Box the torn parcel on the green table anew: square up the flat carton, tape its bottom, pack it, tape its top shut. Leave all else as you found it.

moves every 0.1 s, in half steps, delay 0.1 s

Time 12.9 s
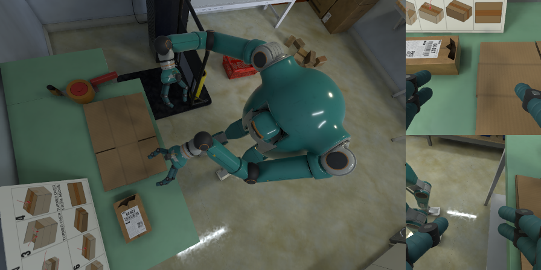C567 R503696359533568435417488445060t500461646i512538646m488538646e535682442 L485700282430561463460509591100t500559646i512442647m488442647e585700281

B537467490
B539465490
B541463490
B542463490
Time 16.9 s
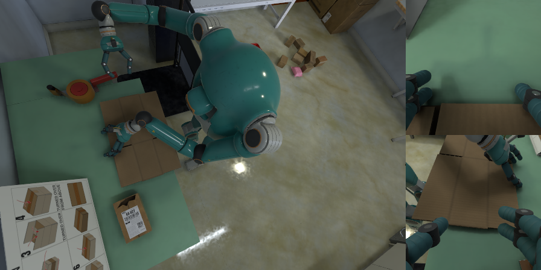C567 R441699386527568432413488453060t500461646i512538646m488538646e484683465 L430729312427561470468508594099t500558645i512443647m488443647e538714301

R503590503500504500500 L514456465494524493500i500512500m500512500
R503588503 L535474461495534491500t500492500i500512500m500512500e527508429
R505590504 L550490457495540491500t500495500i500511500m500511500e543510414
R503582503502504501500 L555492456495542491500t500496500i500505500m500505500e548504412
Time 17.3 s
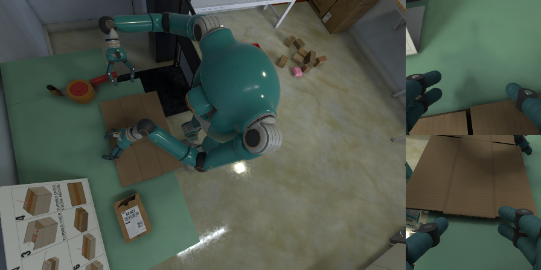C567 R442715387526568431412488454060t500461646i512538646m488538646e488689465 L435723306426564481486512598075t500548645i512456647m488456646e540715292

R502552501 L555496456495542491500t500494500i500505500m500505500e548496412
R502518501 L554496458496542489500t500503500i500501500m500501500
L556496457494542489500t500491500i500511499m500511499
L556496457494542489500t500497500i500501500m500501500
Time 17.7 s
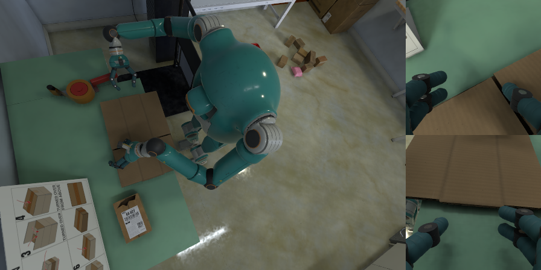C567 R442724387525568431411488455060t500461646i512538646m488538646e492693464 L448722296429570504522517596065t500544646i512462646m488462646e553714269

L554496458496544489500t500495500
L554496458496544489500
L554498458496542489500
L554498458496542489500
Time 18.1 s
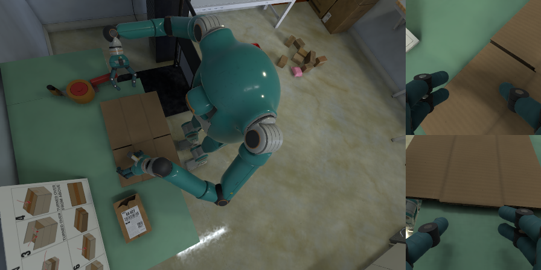C567 R442724387525568431411488455060t500461646i512538646m488538646e492692464 L460722287439576522552518583060t500540646i512462647m488462646e562707252

L554496458496542489500
L554496458496542489500
L553496460496542489500
L553498460494544489500
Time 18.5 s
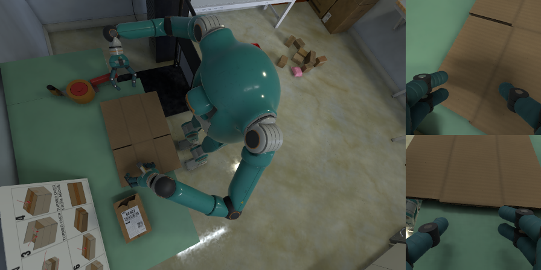C567 R442724387525568431411488455060t500461646i512538646m488538646e492692464 L471721280452580535574516566060t500539646i512462647m488462646e567700243

L553500460493544490500
L553504460495542491500
L555512461496542489500
L549520463494540489500
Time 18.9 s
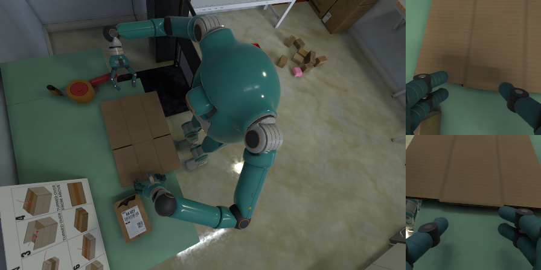C567 R442724387525568431411488455060t500461646i512538646m488538646e492692464 L483722271470584544591512538060t500539646i512462647m488462646e572692236

L530516476497526492500
L510506492
hold
hold
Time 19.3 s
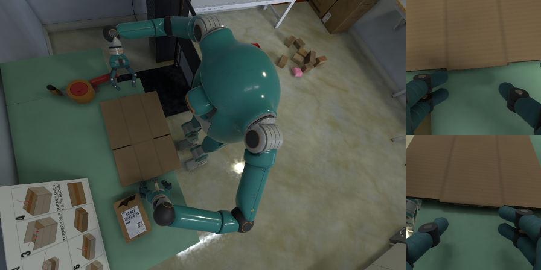C567 R442724387525568431411488455060t500461646i512538646m488538646e492692464 L489724267481586547597509524060t500539646i512462647m488462646e573688233

R504512491500498500500 L501512512494498499500
R507526484 L502526521488498497500
R509534480500498500500 L502532525487496494500
R507530479500498500500 L501528522487496494500
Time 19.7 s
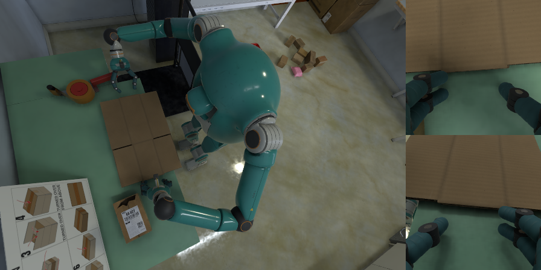C567 R443728385526568432412488454060t500461646i512538646m488538646e492694463 L489728270482589542597509524060t500539646i512462647m488462646e573689234

R504518486500498500500 L502518516
hold
hold
L500506500500500500500
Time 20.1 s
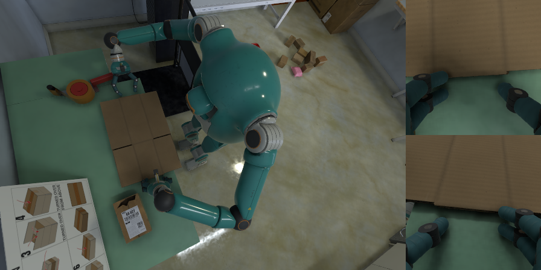C567 R444730383527568432412489453059t500461645i512538646m488538646e491695461 L489730272483591538597507525059t500538645i512462647m488462646e571690235

R502508496 L499506502
R503502493 L498504505t500502501
R506496487 L495502511
R507494484t500498500 L493502515t500502501
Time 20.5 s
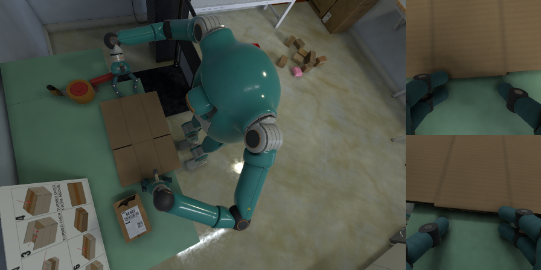C567 R444730382527569432412489453060t500461645i512538646m488538646e491695461 L489730273484591537597507525060t500539645i512462647m488462646e570690235

R507494485t500499500 L493504515
R506494487 L495504515t500501500
R503494488 L496504514
R502490490 L496504509
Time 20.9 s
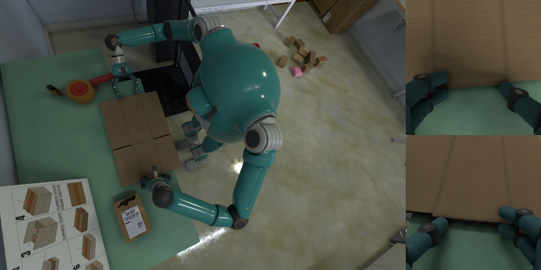C567 R445729379526569432412488454060t500460645i512538646m488537646e492696460 L488730275484592537597507525061t500540645i512462647m488462646e569691235

R505484489 L496504509505500502500
R507478490t500501500m500501501 L498504510509500504500
R506474487m500502501 L499504508510500507500
R506466487 L500504504517500510500t500499500
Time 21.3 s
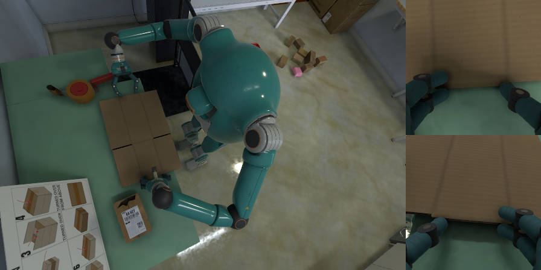C567 R445725379526569433412488454061t500460645i512538646m488537646e491695461 L488730275482590540596507526061t500540645i512462647m488463646e570691236

R507460485t500502500 L501504503525500513500
R507454484 L502504501528502515500m500498501
R507454485m500503501 L503504499528502515500t500499501
R505470489t500502500 L500504500519500511500t500499501
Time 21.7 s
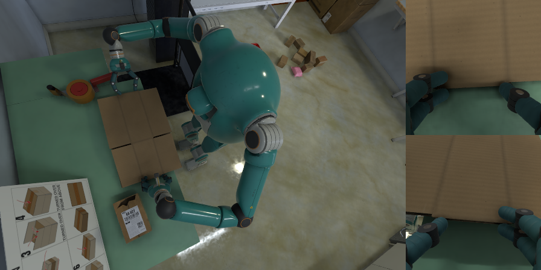C567 R446716377526569432412488454060t500461645i512538646m488537646e488692462 L489730274476579556596510527060t500540645i512462647m488462647e577694237

hold
Rm500502501
L498504505501502503500
R502500495 Lt500499500
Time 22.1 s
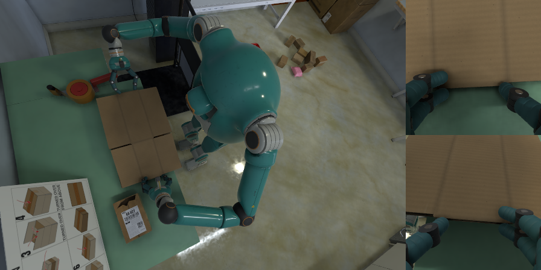C567 R446714377526569432412488454060t500462645i512538646m488538647e488691462 L489730274475577558595510528060t500540646i512462647m488462647e577695238

Lm500498500
hold
hold
R510466478502498501500t500499500 L500500500514502508500t500498500
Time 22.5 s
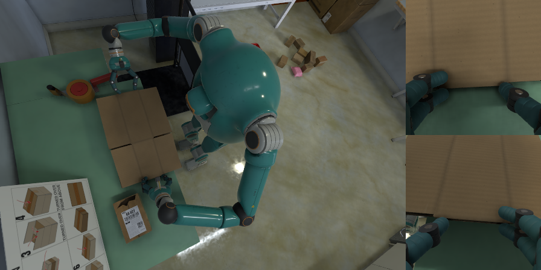C567 R446714377526569432412488454060t500462645i512538646m488539647e488692462 L489730274475577559596510528060t500540646i512462647m488462647e577695238

R518432460505498502500m500501501 L502496495528502515500
R525422445 L502494495532500517500
R528430438 L502496496528500515500
R531438431 L501498498527500514500
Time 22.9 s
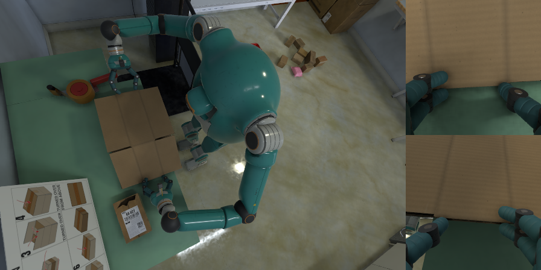C567 R450700367525571434412487454061t500461645i512538646m488539647e480687458 L489729273469562572595512530060t500539646i512462646m488462647e581698241

R532446424 L501500498523500512500
R534460419m500499500 L502500496523502512500
R538470414 L502502495524502511500
R540482411501498498500e462510428 L503502493522500510500t500499500m500501500
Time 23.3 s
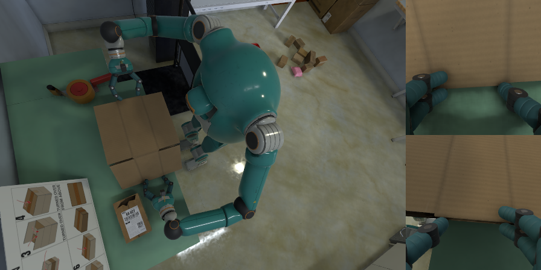C567 R456689351525571434412488454060t500461645i512538646m488540647e470685448 L490729271465546581593515532060t500538646i512461646m488461647e582702244

R541496409503498499500t500499501m500498500 L503502493520500509500t500501500
R541508409508498501500 L504502491516502507500
R541514409513500506500 L504500491513502506500i500501501
R539518412516500507500m500499501 L505500489509502504500
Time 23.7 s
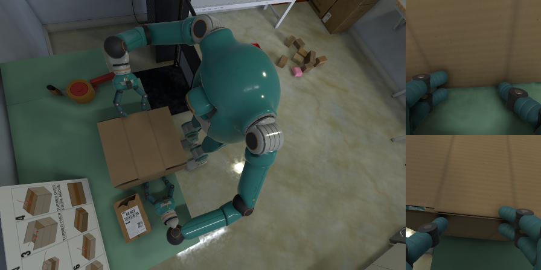C567 R465688332524574438413488453061t500460646i512538646m488538646e462685430 L491729269462534586593515535060t500539646i512462646m488462647e582704246

R537526418517500506500 L506500487507502503500
R529532430515500505500 L507498485505502502500
R523532444514500504500m500499500 L505498485505500502500
R520530454511500505500 L507498485
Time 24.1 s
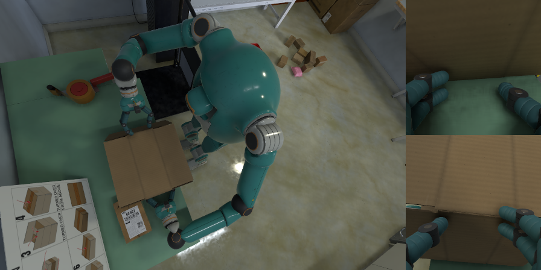C567 R471694317521582447413490451061t500460646i512538646m488538647e458683413 L492729266462529588593515535059t500539646i512463647m488462647e581704246

R517526462509500504500 L506500487504500502500i500499500
R511516476
R501508494499500497500
R492510514485506489500m500501500
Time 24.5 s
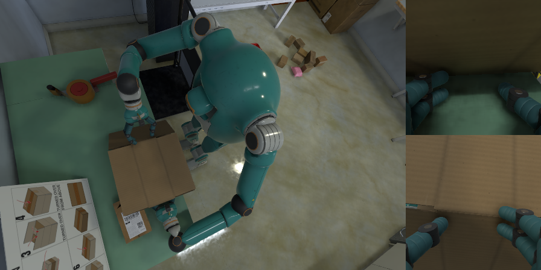C567 R473698312519585450413491451060t500460646i512538646m488536647e458683407 L493729264462527588592515535060t500539646i512462647m488462647e581704246

R486516531473510477500
R482520540465512471500m500502500
R481520542465512471500m500501500
R481520548475508478500m500501500 L500496500
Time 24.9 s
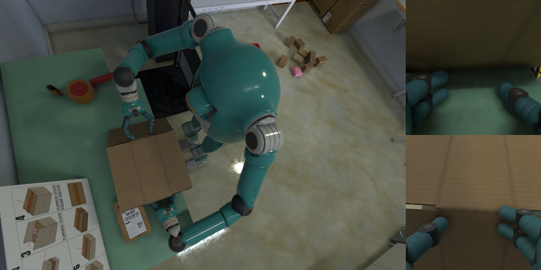C567 R470701319529566431409497459061t500460646i512538646m488538647e468695425 L493729264462527588592515535060t500539646i512462647m488462647e581704246

R480516555484506486500e546528564 L499490502
R481514562 L499486502499500502500
R482514564 L498484504498500505500
R486516560 L499480506490500513500
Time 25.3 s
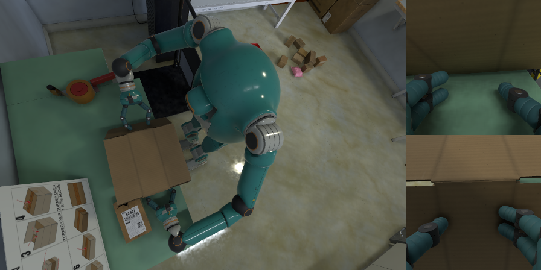C567 R466704332530559425407500462061t500460646i512538646m488538647e476698438 L492726265462527588592517535060t500539646i512462647m488462647e582704246

R495522550 L499478506482500525500
R500524544 L499476506476498533500
R504524541 L499476508475496537500
R505520533 L499474506477492538500
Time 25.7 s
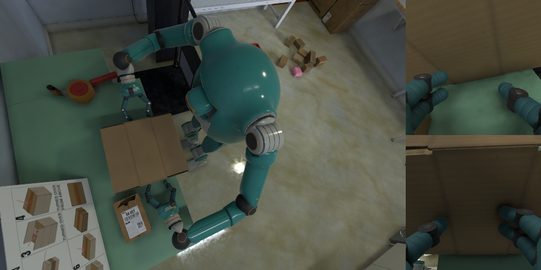C567 R466708342531559425407500462061t500460646i512538646m488538647e482698447 L492721266454532583585542532060t500539646i512462647m488462647e588705248

R506516527 L502472505477488538500
R506514520 L502470505477484538500
R507514518 L502470505478482539500
R507512518 L502470505478482539500
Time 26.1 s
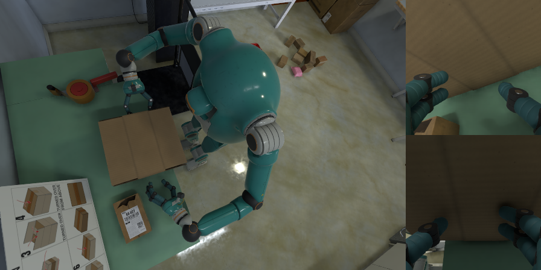C567 R467711346531559426408500462061t500460646i512538646m488538647e485699451 L492716267439530573568566530060t500539646i512462647m488462647e595707252

R505510518 L502472505480484535500
R502506510 L503482503488490521500
R501502503 L502494501497496507500
hold
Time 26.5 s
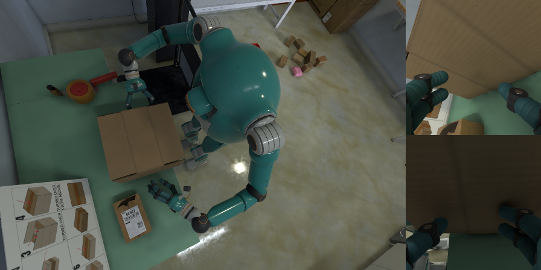C567 R468713349531559426408500462061t500460646i512538646m488538647e488699454 L492711268426524564550582528060t500539646i512462647m488462647e602711260

hold
R502500501498502499500 L491502511500502500500
R504500500498504499500 L483502523500504500500
R504502500500504500500 L479500528500506500500
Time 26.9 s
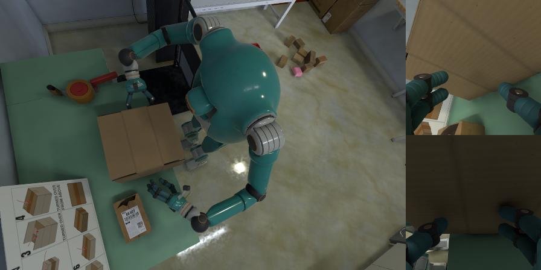C567 R468713349530559425407500463061t500460646i512538646m488538647e489699454 L490711270427523565551582527060t500539646i512462647m488462647e600711261

R504502500500504500500 L480500526
R504500502500504500500 L480500526500504500500
R504500502500504500500i500500501 L482500525500504500500
R504500502 L489500515
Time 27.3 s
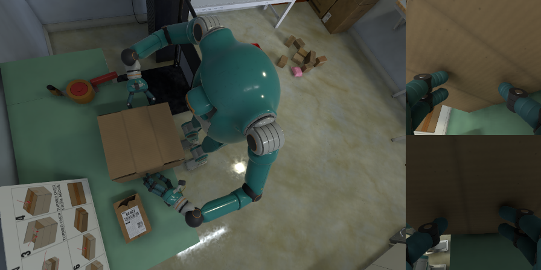C567 R469713350527559424406500466061t500460646i512538646m488538647e490699455 L486711275429524567551582525060t500539646i512462647m488462647e596712260

L496500509
hold
hold
R499474493 L492472512504500491500
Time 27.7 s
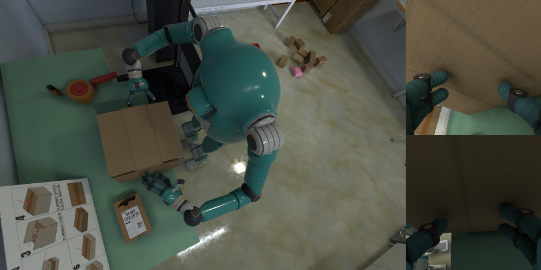C567 R469713350526559424406500467061t500460646i512539647m488538647e491699456 L486711276430524567551582525060t500539645i512462647m488462647e596712260

R494448489 L486446516509500480500
R492440490 L483438514512500473500
R491448490500494500500 L482448516514500469500
R491456491i500499501 L482454516515500467500
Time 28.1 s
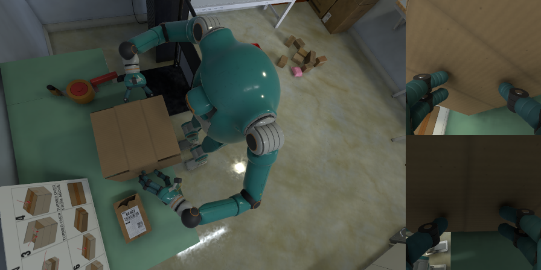C567 R466702350526560424405500468061t500460646i512539646m488538647e485695455 L483700276434533568566569530060t500539645i512462646m488462647e591706250

R489462491498492499500 L482458516517500468500
R491466491 L480464515517498468500
R489468491 L480466515515498467500
R491472491 L482470516515500467500
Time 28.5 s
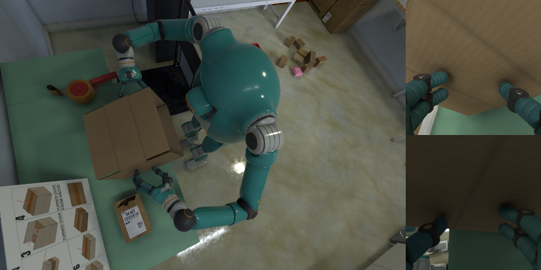C567 R462695350526559424405500467061t500460646i512539646m488538647e480691454 L480693277442541571580548537060t500539645i512462646m488462647e582699241

R491476491498492499500 L482474516516500465500
R491480491i500498502 L480480515517498466500
R489482491 L480482515517498468500
R489486491499492502500 L481486518515498467500
